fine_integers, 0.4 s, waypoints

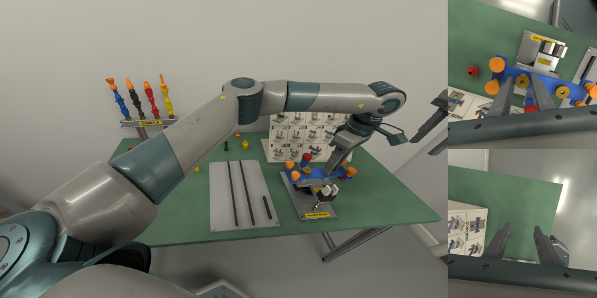R 773 -396 241, 0 0 -100, -86 -51 0, 50. L 629 -151 152, 0 0 -100, -82 57 0, 37. Base. Head 26 42. Camera 132 34 579, 66 33 -67, 44 -90 0
77305,-39555,24060,-27295,15541,-12,5049,62871,-15106,15235,14496,-27829,-34,3720,0,0,0,4529,7328

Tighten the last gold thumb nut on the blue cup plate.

77246,-39499,24082,-27314,15538,-59,5049,62799,-15148,15217,26426,-16920,-58,3720,-4,-25,-10,4522,7328
